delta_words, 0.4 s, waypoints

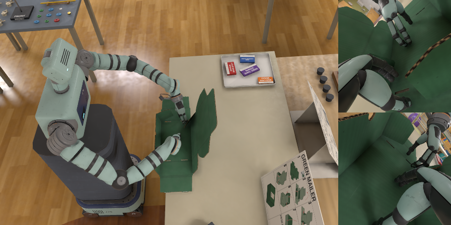R -123 1506 880, 1 100 1, 20 -2 98, 81, tips 13 -7 103, 18 89 104, 3 90 105. L -89 1497 1044, 5 99 -9, -43 10 90, 43, tips 12 -11 105, 18 -67 105, 4 -67 105. Base. Camera 1519, -9 80 59, 99 11 0

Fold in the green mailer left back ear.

R down 13 away 1 tipnear 2 tipleft 1t499502500m499503501 L left 10 up 8 away 78 tipaway 0 open 1t501501500i500500500m499499500 B500500500
